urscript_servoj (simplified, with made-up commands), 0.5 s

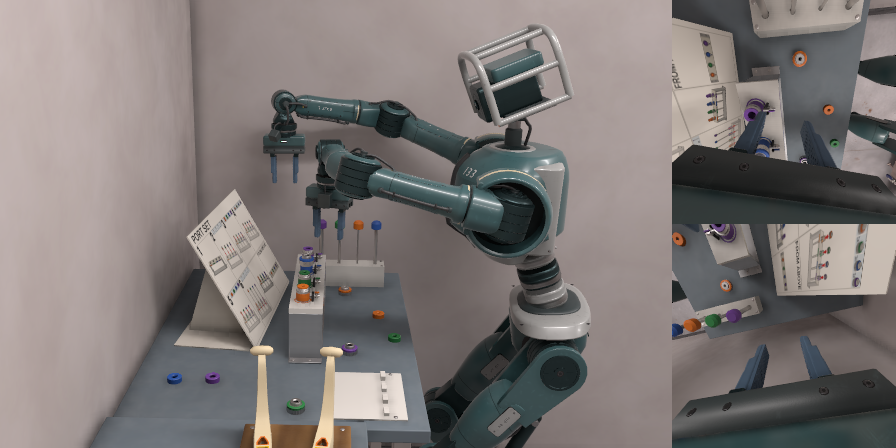R joints 110 23 -105 45 -71 99 -77, 607 -243 1048, -1 0 -100, 99 14 -1, 45. L joints 102 2 -97 77 -77 87 -26, 455 -63 957, 0 0 -100, -99 17 0, 50. Torso joints 337. Base. Camera 189 1678 1525, 14 -95 -29, -99 -15 2
right: servoj([1.9233, 0.3993, -1.8403, 0.7847, -1.2426, 1.7234, -1.3443])
right: rq_move(151)
left: servoj([1.7876, 0.0348, -1.6863, 1.3450, -1.3360, 1.5155, -0.4488])
left: rq_move(140)
set_torso([0.337])
set_base([0.000, 0.000, 0.0000])

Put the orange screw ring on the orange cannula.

left: servoj([1.8005, -0.1098, -1.7612, 1.2763, -1.2914, 1.4314, 0.7311])
set_base([0.000, 0.000, -0.0003])
